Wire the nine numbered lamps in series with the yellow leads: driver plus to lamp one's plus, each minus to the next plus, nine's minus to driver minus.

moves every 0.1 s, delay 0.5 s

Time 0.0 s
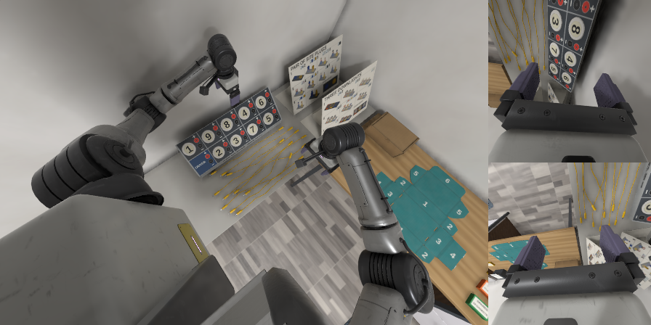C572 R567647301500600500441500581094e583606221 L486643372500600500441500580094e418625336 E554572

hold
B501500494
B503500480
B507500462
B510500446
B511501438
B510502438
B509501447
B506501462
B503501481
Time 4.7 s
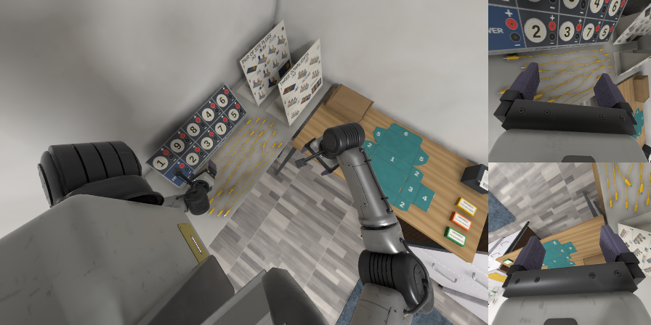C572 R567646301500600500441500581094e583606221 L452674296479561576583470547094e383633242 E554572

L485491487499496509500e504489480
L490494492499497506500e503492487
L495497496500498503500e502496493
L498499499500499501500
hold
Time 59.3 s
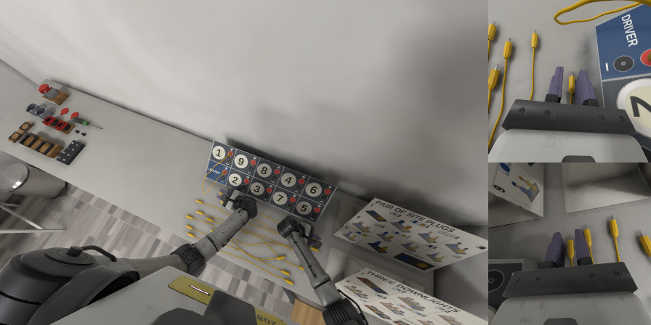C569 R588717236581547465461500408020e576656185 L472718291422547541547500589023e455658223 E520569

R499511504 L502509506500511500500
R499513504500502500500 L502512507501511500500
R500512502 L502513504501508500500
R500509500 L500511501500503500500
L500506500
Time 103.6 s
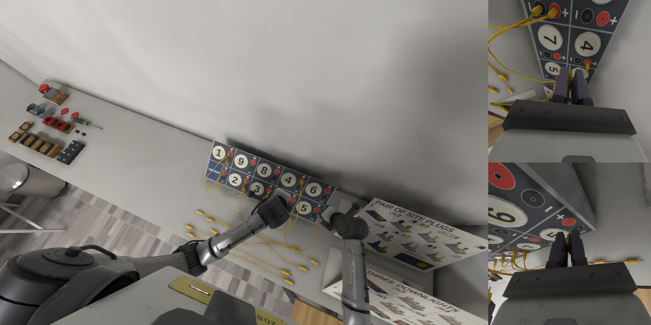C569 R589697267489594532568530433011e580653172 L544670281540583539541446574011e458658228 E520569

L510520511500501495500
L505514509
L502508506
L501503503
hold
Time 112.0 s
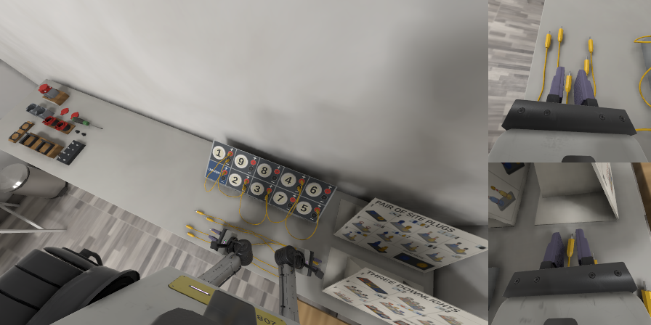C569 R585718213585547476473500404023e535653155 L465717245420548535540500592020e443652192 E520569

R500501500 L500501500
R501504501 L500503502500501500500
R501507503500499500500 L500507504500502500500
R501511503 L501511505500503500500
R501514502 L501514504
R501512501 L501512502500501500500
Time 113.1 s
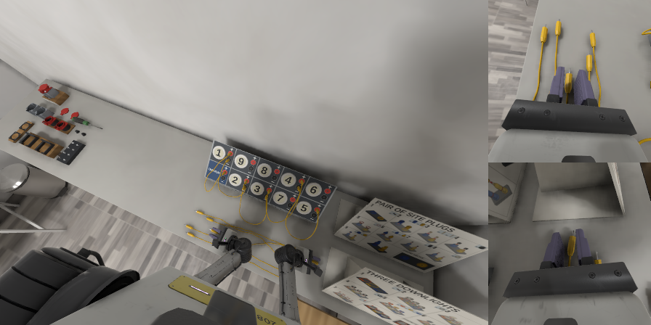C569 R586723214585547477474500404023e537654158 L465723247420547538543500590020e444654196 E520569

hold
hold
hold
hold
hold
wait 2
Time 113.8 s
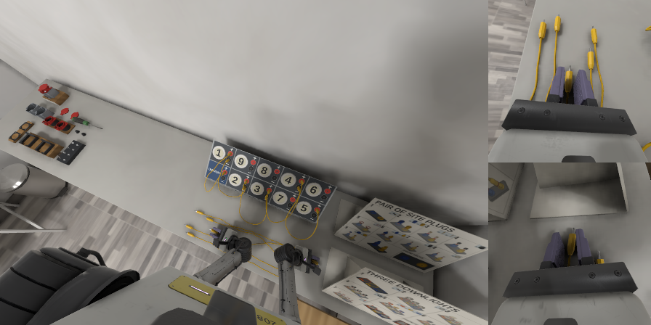C569 R586724214585547477474500404016e537655159 L465724247420546538543500590012e445654197 E520569

R499496498 L500496500500501498500
R497491496501500501500 L503489500500501496500
R493485491503500503500 L510479500500501493500
R491483488507500505500 L520472502500502489500
R489483486511501508500 L531470506500503486500
R488484488514501510500 L540471509500503484500e502500499
R490485496515501511500 L546472511501503483500e503504509
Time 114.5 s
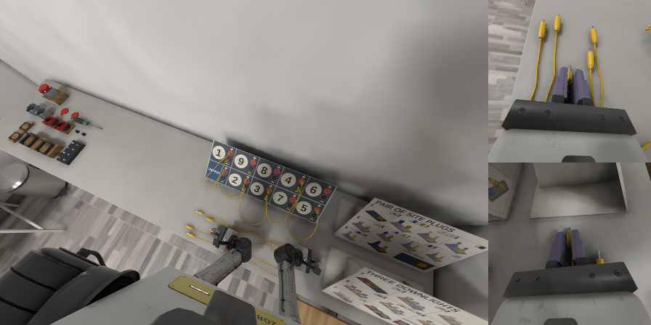C569 R585722213585548477474501404011e536654157 L465722247422549539544499590011e443654195 E520569

R492486506515502511500 L547473512501503482500e505506515
R493485513515502512500 L547473513500503482500e508506517
R493484517516501512500 L547473513500503483500e511506519
R494483517516501511500 L548473512500503483500e513506521
R494483517516502511500 L548473512501503482500e513507526
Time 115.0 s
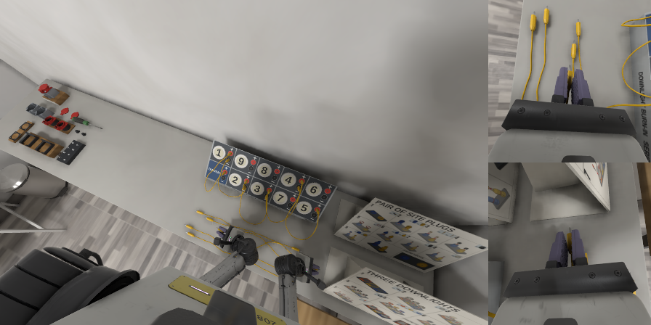C569 R580715208578561486472513405011e533647142 L480709249436565541546489588011e443652192 E520569

R493484518516502512500 L547475513501503482500e513507531
R493484518516501512500 L546477514500503482500e515506532
R494485518515501512500 L547478515500503482500e516505537
R495486518515501512500 L547479515500504482500e517504537
R496488520516501512500 L546479516500504483500e516502540
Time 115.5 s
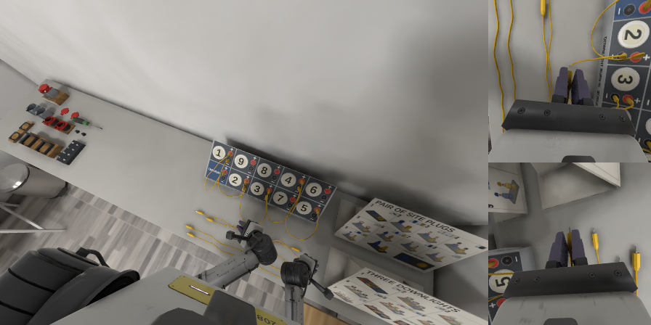C569 R576706215563578503464533413011e532643137 L505695255461581545545474586011e449656202 E520569

R496490520516502512500 L545479515500503483500e516500545
R496490520516502512500 L546479515501503483500e516497550
R496490521516501512500 L546479515501503482500e516494550
R497490520516501511500 L546478515500503482500e517490550
R498490519515502511500 L546478515500503482500e518487549
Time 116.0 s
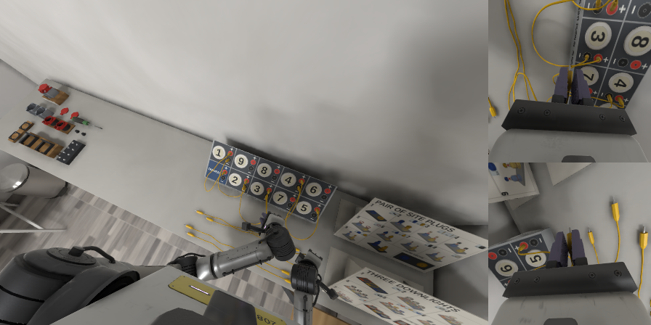C569 R573698224545586525453547425011e536642134 L529682263491588547539460583011e457658221 E520569

R499493520516502512500 L546480515500504482500e517484548
R502496520516501512500 L545486514500504482500e516484538
R507502518516501512500 L543497513500503482500e513489521
R511508516515501512500 L541509512500503482500e510492513
R514512515515501512500 L539518510500504482500e508492513
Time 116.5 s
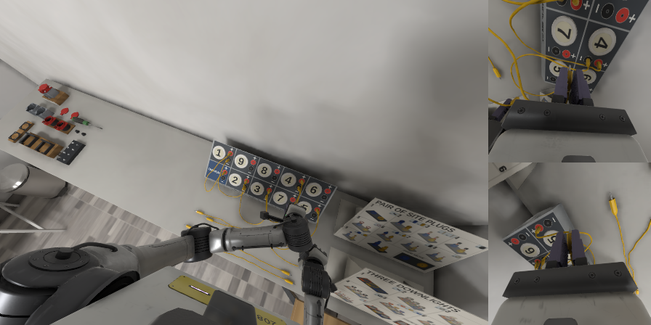C569 R571693236527582551439555443011e541642134 L555670271524585547527447580011e466654247 E520569

R516512517516501512500 L538521511500504482500e509493508
R516512517516501512500 L535523511500503484500e511493504
R516512516515502511500 L530523510500502486500e513491507
R515512515514502510500 L521520510501502491500e511491508
R513512516512501509500 L512517512501501495500e509492508
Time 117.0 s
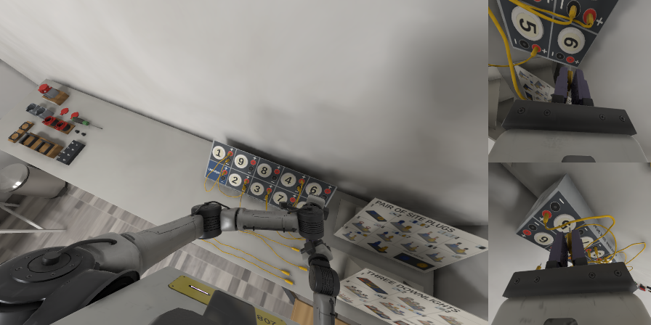C569 R575694245512569572426554460011e553643134 L578670278552573545515441579011e473648259 E520569

R511513513507500506500 L506512509e506493508
R508512511503500503500 L503507505e504494507
R504510508 L500504503
R501507505
R501504502
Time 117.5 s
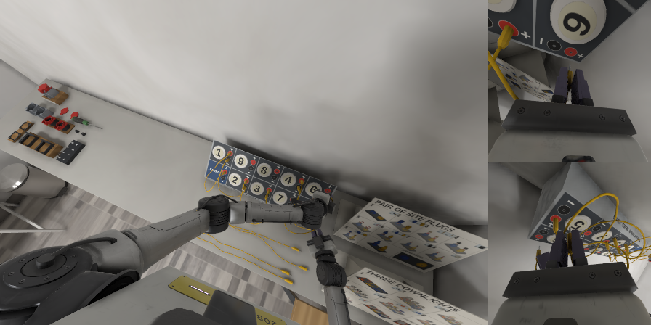C569 R582700253503550586416548475011e574642140 L591680283567561543506438578011e479643263 E520569

hold
hold
hold
R500501502501500499500 L501502500
R500503503 L502503501
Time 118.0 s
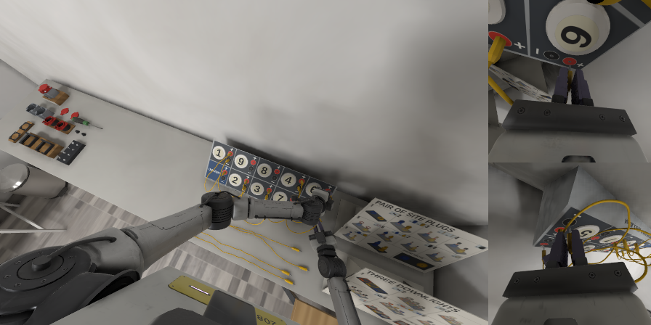C569 R585706257501546589414545477011e580643146 L592683285567560543505438578011e480642265 E520569

R501505504 L502505503
R502505505 L501506505
R502504503 L501504504
hold
hold
R500500501500501500500
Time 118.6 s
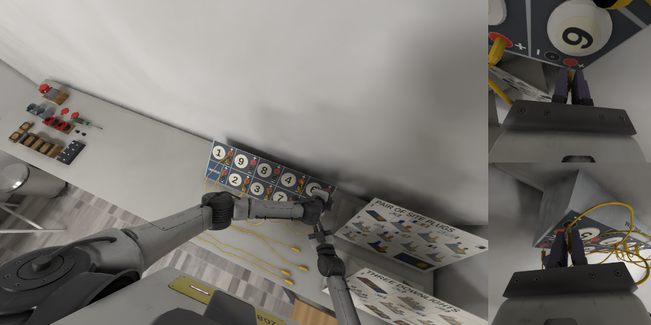C569 R586706258502546589414546478011e580644147 L592683285567560543505438578011e481642264 E520569

hold
hold
R501504503 L501505503
R502508506499500499500 L502509506499500501500e506494505
R503510508 L503510508499499502500e509492507
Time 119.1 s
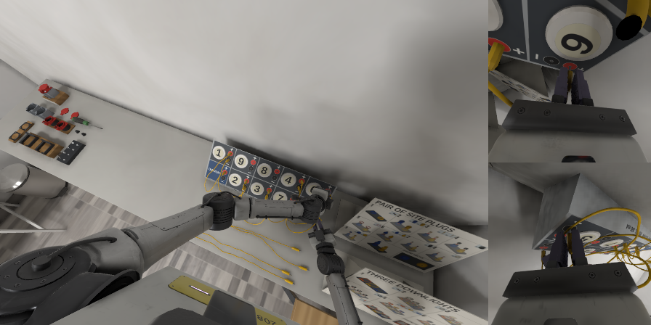C569 R586708259501545589414546478011e581644148 L593685286567560543505438578011e481641264 E520569

R503510507498501500500 L502510508e509492506
R503508506 L501511509
hold
hold
hold
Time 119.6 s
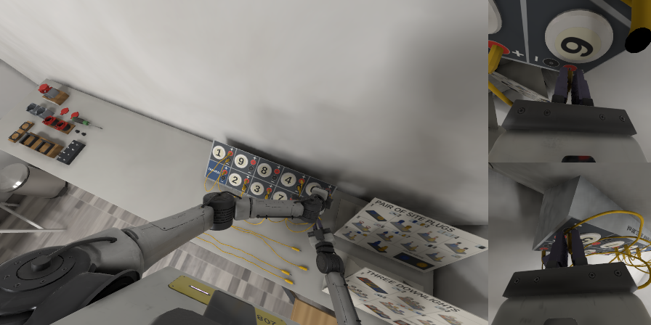C569 R586709261502545589414547479011e581645150 L593686287568560543505438578011e483640266 E520569

R502505504 L501509508500500501500
R501504503498500499500 L501509508499501500500
R501503503 L501509508498500502500
L500509508497497506500
L500509507499496507500
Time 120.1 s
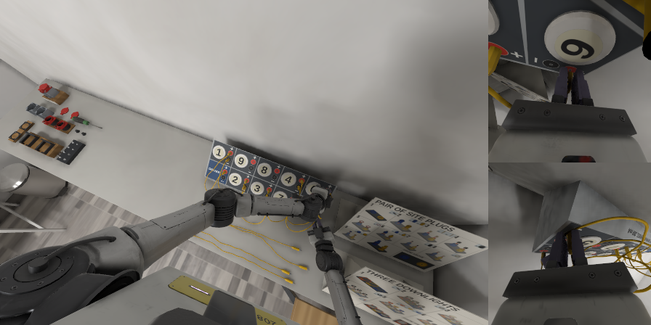C569 R587710261502545589414546479011e581645151 L594686287568559543504438578011e483639267 E520569

L500509507502495506500
L500509507504497502500
L501510507504499500500
L501510507501500501500
L501509507498500502500
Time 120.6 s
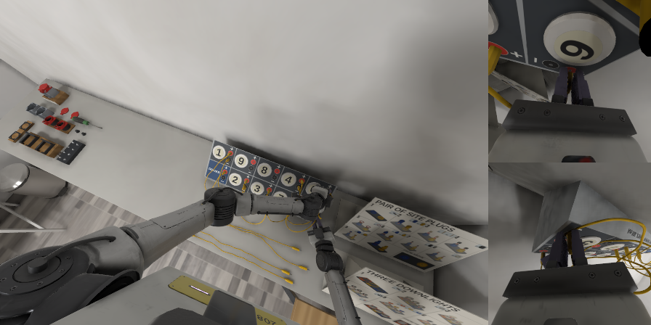C569 R587710261502545589414547478011e581645151 L594686288567561542505440580011e483639268 E520569

L501509507497500503500
hold
L501509507
hold
hold
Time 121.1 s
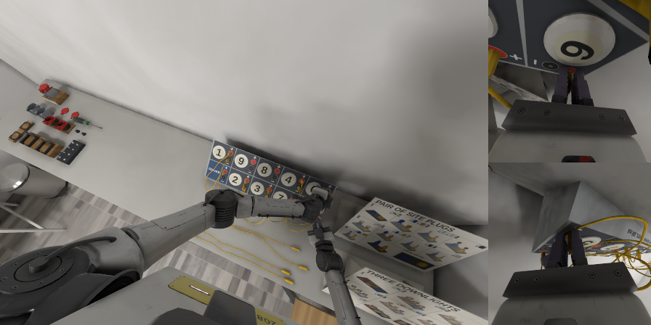C569 R587710261502545589414547478011e581645151 L594686288568559544504437577011e483639266 E520569

L500504503500499502500
L499500500500499501500
L498499500
hold
L499499499
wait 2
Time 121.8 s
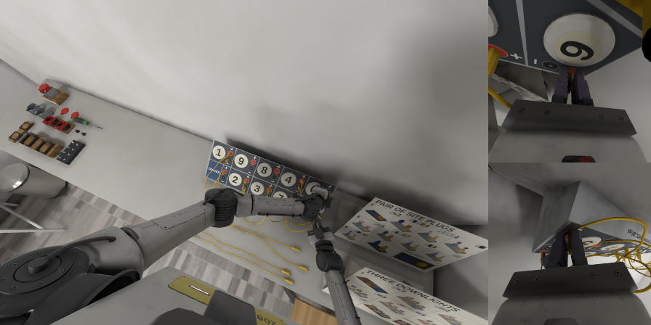C569 R586710261502545589414547478011e581645151 L594686288568560543505438578011e483639267 E520569

hold
L500500500499501500510
L500500500499501500508
L500500500500500500500
L500500500
hold
L500499500
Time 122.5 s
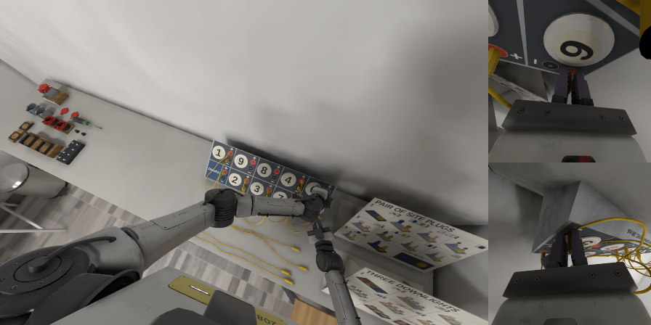C569 R586710261502546589414547478011e581645151 L593686288567560543505438578011e483639267 E520569

L499498500
L499498500
L499498500
hold
L500499501
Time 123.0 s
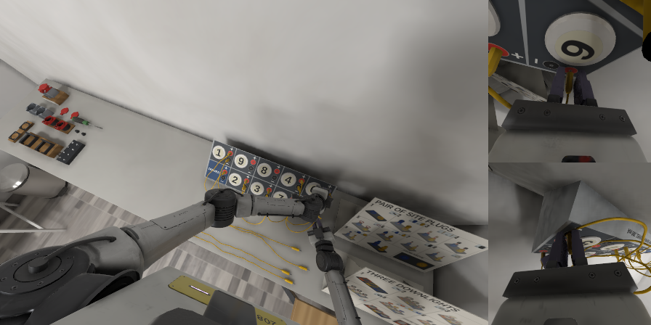C569 R586710261502546589414547478011e581645151 L594686287567560543505438578019e483639267 E520569

hold
L500500501500500500481
L500500501
hold
hold
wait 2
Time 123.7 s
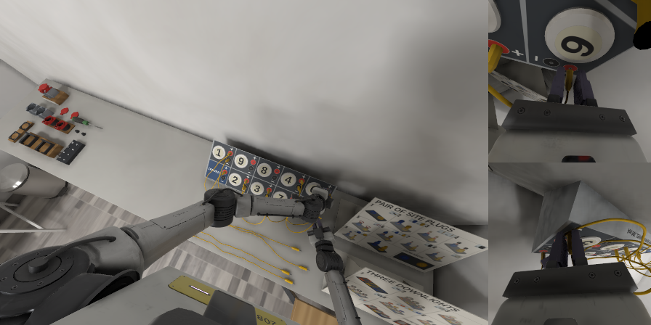C569 R586710261502546589414547478011e581645151 L593686287567560543505438579019e482639267 E520569

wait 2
L500501502
L501503504501499501500
L501505505
L501508507500499502500
L502509509
L502510509
L501510509
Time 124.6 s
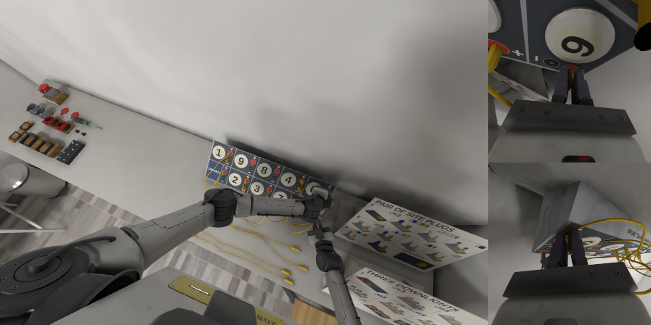C569 R587710261502546589414547478011e581645151 L593686287567560543505438579011e483639267 E520569

hold
hold
L499504504500499501500
L498500501
L498499500
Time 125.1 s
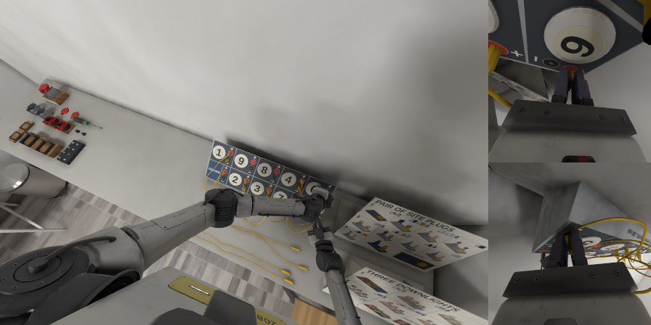C569 R587710261502545589414547478011e581645151 L594686287568560543505438578011e483639267 E520569

hold
L499499500500500500500
hold
hold
hold
hold
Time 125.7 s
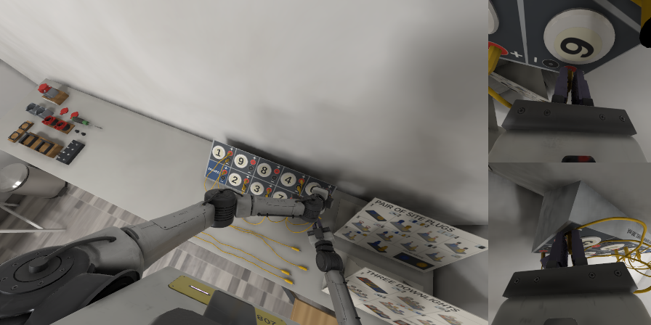C569 R586710261502546589414547478011e581645151 L594686287567560544505438578011e483639267 E520569

L500499500500500500510
L500500500500500500508
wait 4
L500499500
L500497499
L500495498
L499494497
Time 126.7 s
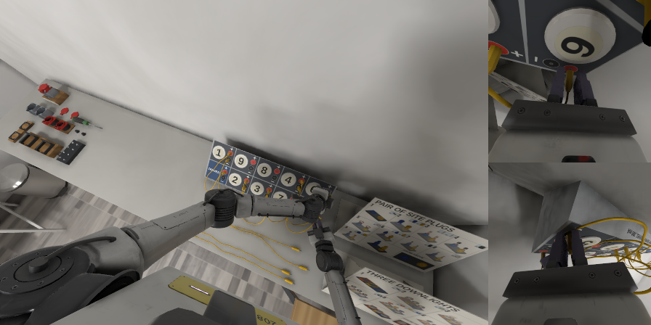C569 R586710261502546589414547478011e581645151 L594686287567560543505438578019e483639266 E520569

L499494496
hold
hold
L500500501
L500500501500500500481
hold
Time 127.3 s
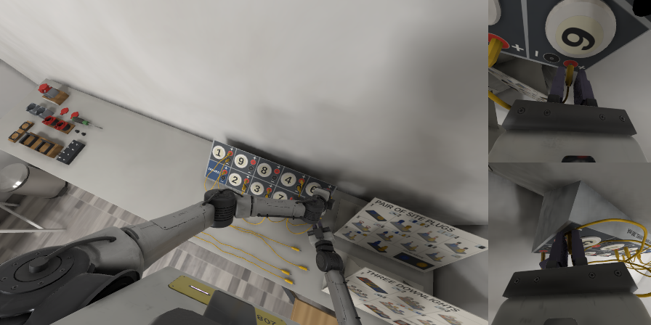C569 R587710261502546589414547478011e581645151 L593683285567560543505438578019e482640267 E520569

hold
hold
hold
hold
hold
hold
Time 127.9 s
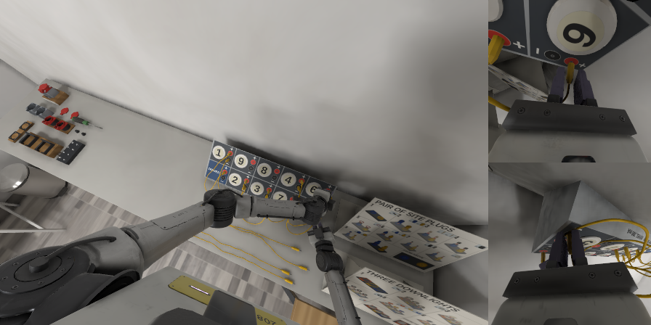C569 R586710261502546589414547478011e581645151 L593683285567560543505438578012e482640266 E520569

L501501502
L501504504500499501500
L502506506
L502510509500499502500
L503512510
L503512511
L503513511
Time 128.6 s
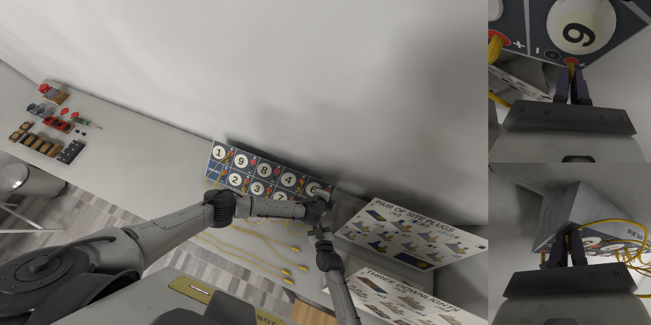C569 R587710261502546589414547478011e581645151 L593683285567560544505438578008e482640266 E520569

hold
hold
L501506506500499502500e504497503
L500501502500500501500
L500500501
hold
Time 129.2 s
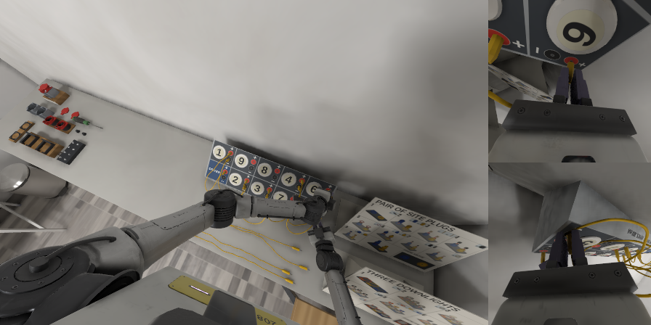C569 R587710261503545589414547479011e581645151 L594683285568559544505438578008e483640266 E520569

L501500501
hold
hold
L501500500
L500500500499500500511
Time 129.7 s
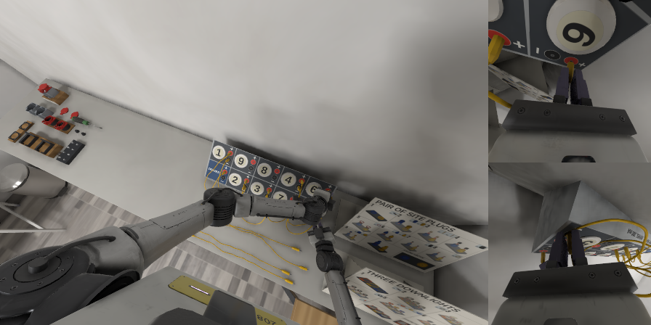C569 R587710261502546589414547478011e581645151 L593683285567560544505438578008e482640267 E520569

hold
L501500500
hold
hold
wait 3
L501500502
